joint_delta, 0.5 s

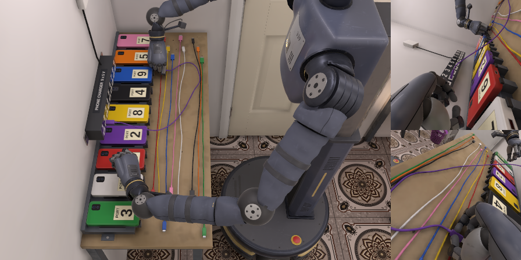R joints 51 43 -71 58 107 -67 -95, 532 -294 3, 0 -6 -100, -8 99 -7, 0, tips 18 36 107, 19 56 107, 7 45 63, -10 43 56, -22 42 51. L joints 31 35 -39 61 136 -48 -135, 632 195 80, 64 -42 -64, 2 85 -53, 1, tips 17 -35 106, 18 -58 108, 6 -43 74, -10 -40 66, -21 -39 59. Torso joints 821. Base. Camera 368 805 1144, 2 -58 -82, -100 -3 0

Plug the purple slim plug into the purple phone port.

R498498502492501499493500t503519487i503488494r500500500l500500500 L500500500500500500500499t500500500i500500500m500500500r500500500l500500500 B500500500
